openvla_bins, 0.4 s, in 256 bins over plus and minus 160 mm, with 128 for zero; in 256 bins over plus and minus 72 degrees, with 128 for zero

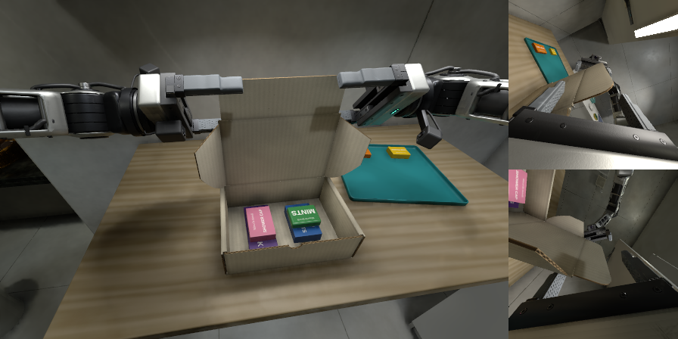R 125 -110 351, -99 9 -10, 8 -24 -97, 99. L -32 -96 334, 99 -8 11, 8 -24 -97, 100. Base. Head -4 40. Camera 1280, 0 -77 -64

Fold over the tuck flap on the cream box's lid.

126 125 145 78 132 123 230 125 124 145 78 133 122 232 128 128 128 128 128
